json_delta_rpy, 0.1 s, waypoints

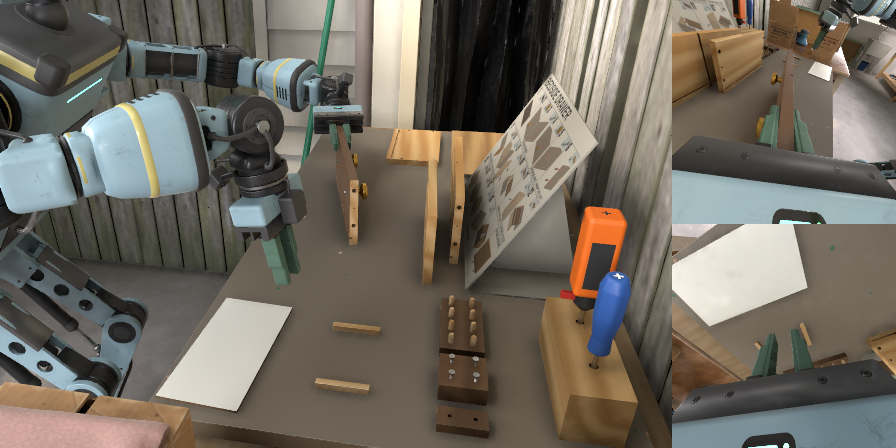R 572 -406 135, 19 -7 -98, 38 92 1, 20. L 658 97 137, 7 -96 -26, -100 -7 0, 15. Base. Camera 632 -1070 551, 1 89 -46, 100 -1 0

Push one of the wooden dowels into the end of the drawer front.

{"right": {"position": {"x": 49.9, "y": 6.5, "z": -35.1}, "rotation": {"roll": -1.2, "pitch": -2.9, "yaw": -0.7}}, "left": {"position": {"x": 0.2, "y": 0.0, "z": -0.8}, "rotation": {"roll": 1.0, "pitch": 0.1, "yaw": -0.2}, "grip": 0.00}, "base": {"forward": 0.2, "left": 0.1, "turn_left": 0.0}}
